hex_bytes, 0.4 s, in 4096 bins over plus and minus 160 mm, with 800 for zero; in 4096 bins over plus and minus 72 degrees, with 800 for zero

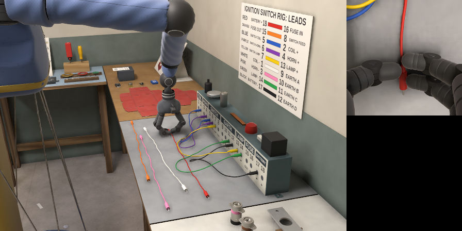R -34 734 1598, 0 100 -1, -97 0 -22, 2, tips 0 -15 158, 15 6 160, -15 13 160. Base. Camera 737, -1 37 93, 100 2 0

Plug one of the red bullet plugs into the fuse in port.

89C9C85E27FE7FC8B2FFF8008127FA8007F07FB8007F37F5800800800
